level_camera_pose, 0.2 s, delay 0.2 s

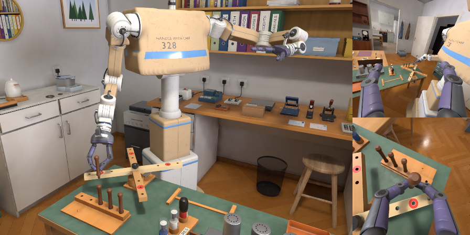R -301 529 913, -2 77 -64, -100 0 3, 8, tips 0 -11 145, 0 14 146. L 415 109 1235, -84 7 -54, -54 -22 81, 126, tips 0 75 146, 0 -74 147. Base. Camera 666, 0 33 95, 100 -1 0
R425632478498577436400500503008t500500500i500500500 L604527559416507446446478581126t500500500i500500500 B500500500

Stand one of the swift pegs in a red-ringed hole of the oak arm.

R433628496517576438404500474000t500515493i500476489
